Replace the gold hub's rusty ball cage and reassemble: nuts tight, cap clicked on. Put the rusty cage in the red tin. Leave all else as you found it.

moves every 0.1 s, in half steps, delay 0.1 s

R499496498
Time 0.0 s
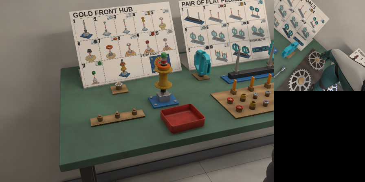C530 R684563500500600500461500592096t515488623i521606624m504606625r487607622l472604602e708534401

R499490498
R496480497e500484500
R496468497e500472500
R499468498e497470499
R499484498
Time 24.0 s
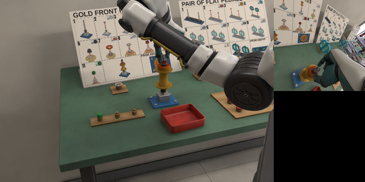C530 R516573437500600500555500583015t515526624i515568625m507544574r490540566l478539560e556560369

R501498497
hold
R501498497
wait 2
Ri500499500
Rt499509500i500495500
hold
Rt500504500i501495500
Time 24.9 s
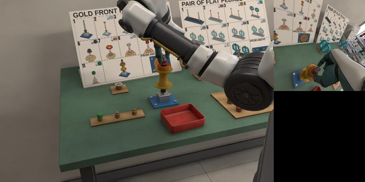C530 R516573437500600500555500583012t515528624i515567626m507544574r490540566l478539560e557560369

R501496497502498499500t501498500i501494500
R501496497502490499500t501503499i501496499m500500499r500500499
R501498497500476500500t501510497i501491497m500500497r500500497l501500498
R503496496500452500500t501516495i502486494
R501496497500428500500t501516495i502485494m500500497r500500497l501500497
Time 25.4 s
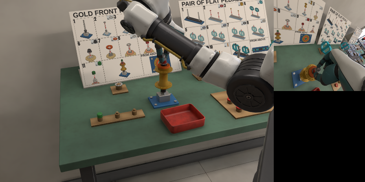C530 R516573437500600500550499586006t515532624i516561626m507544574r490540566l478539559e559561368

R502496499500408500500t501516495m500500497r500500497
R502496499500394500500m500500497r500500497l501500498
R502496499501390502500m500500497r500500497l500500498
R501494497501392502500m500500497r500500497l500500498
R501494497498394501500
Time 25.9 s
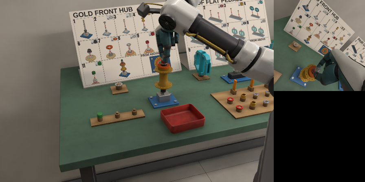C530 R516573437500600501465500594004t516533624i516559624m507544569r490540561l479540555e587561377

R500496496498396501500m500500497r500501497l500501498
R498496496498404501500
R499494498498412501500t499514495m500500497l500501498
R499494498498418501500
R499496498498420501500i503484495m500501498r499501499l500501499
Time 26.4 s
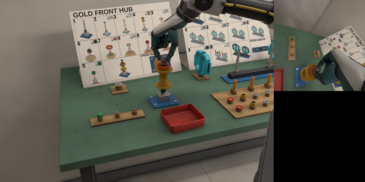C530 R516573437501600500404501529003t516535624i515561625m507544565r491541557l479541552e610537395

R500496500498418501500
R500496500498416501500
R499496498500408500500i502483494r500502499
R499496498501402502500
R498496496500414500500
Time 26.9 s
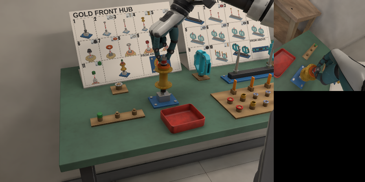C530 R516573437500600500412500453004t515535623i516561625m507545563r490542556l478542551e593538398

R498494496500434500500
R500494496499462498500
hold
R501496497502498499500
Rt501516495i502486495
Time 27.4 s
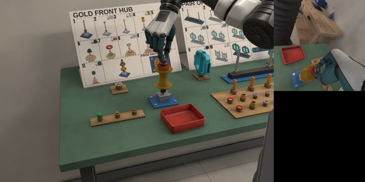C530 R516573437500600499445499416004t515533624i516560625m507545563r490543556l478542551e574538398

hold
Rt501512496i502489496
R501496497500502500500t500504499i500496499
R501496497500512500500t500499500i500501500
R502496499502550499500t500497500i500503500
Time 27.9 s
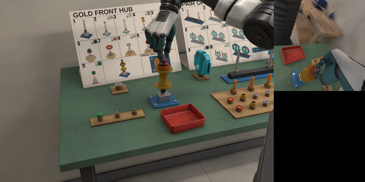C530 R516573437500600499444499417005t515533624i516561625m507545563r490543556l478542551e574538398

R502496499502588499500t500495500i500505500
R505496497500600500500
R504496495501596502500
R500496496501588502500
R497496495499584503500
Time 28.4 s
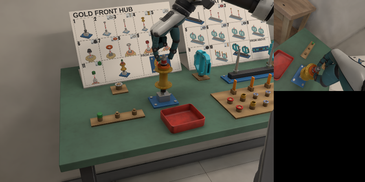C530 R517573437501600500402501480013t515528624i515566625m507545563r490543556l478542551e600537398

R497496495499582503500m500499502r500499501l500499501
R498498496501582502500t500499500i500501500m500499505r500499502l500498504
R498498496501584502500m500498507r500498506l500499503
R498498496500588500500t500498500m499499507r500499504l501498503
R499498498501596497500r500499507l501499504
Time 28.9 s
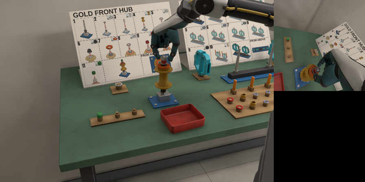C530 R516573437499600500416499554013t515527624i515567625m507543569r490541560l478540554e610539393

R497498499501604497500m499501503r500499505l501499504
R496500497500610500500m500500502r500499504l500501503
R498500496499612498500i499500500m500500502l500500502
R499500494498612496500m500500502r500500501
R499498494498608496500
